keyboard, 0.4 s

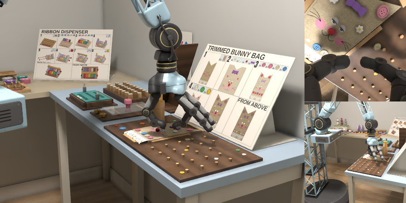R 52 385 1146, 5 100 -1, 97 -5 -25, 18, tips 0 -22 158, 30 124 157, 0 19 160, -30 124 157. Base. Camera 426, 0 26 97, 100 0 0

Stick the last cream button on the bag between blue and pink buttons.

> d19 s3 e42
